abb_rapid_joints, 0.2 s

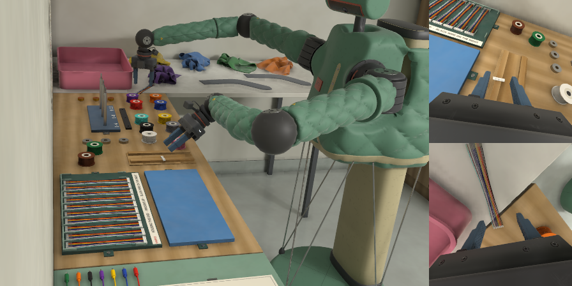R joints 107 81 -116 87 -87 81 -53, 688 -774 831, 0 0 -100, -84 54 0, 67. L joints 88 33 -103 125 31 -91 104, 716 28 846, 76 8 -64, 11 -99 0, 44. Torso joints 554. Base. Camera 1077 1688 1545, -28 -89 -37, -96 26 9
T_ROB_R: MoveAbsJ [107.4,81.3,-116.2,86.7,-87.2,80.8,-52.8], vmax, fine, tool0;
T_ROB_R: g_MoveTo 67.3;
T_ROB_L: MoveAbsJ [87.8,32.9,-102.6,125.3,30.7,-90.8,104.1], vmax, fine, tool0;
T_ROB_L: g_MoveTo 43.7;
Set_torso [554.1];
Set_base [0.0,0.0,0.0];

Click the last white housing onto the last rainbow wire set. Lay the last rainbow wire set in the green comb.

T_ROB_R: MoveAbsJ [105.6,80.9,-116.5,86.2,-87.1,78.9,-53.4], vmax, fine, tool0;
T_ROB_L: MoveAbsJ [86.2,32.7,-103.3,123.6,28.8,-89.5,103.9], vmax, fine, tool0;
